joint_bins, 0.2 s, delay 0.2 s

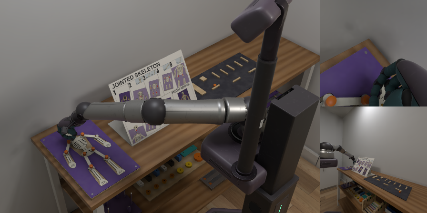R joints -56 84 -48 45 50 30 5, 658 460 45, 0 0 -100, 95 32 0, 0, tips 17 39 105, 20 52 107, 7 45 62, -10 43 55, -22 43 50. Torso joints 738. Base. Camera -569 975 1364, 57 -49 -66, -65 -76 0

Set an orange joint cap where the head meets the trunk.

112 107 130 171 130 115 123 38 128 128 128 128 128 128 127 128 130 128 128 129 128 128 128 128 128 128 128
